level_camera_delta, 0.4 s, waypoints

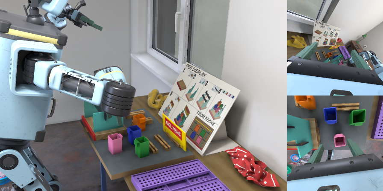R -122 627 1258, 16 98 12, 59 0 -81, 76. L -246 299 1695, 87 31 -37, -23 -40 -89, 110. Base. Camera 804, 0 38 93, 100 -1 0

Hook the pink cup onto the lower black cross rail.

R503536483500512500500 L500500500 B500500500
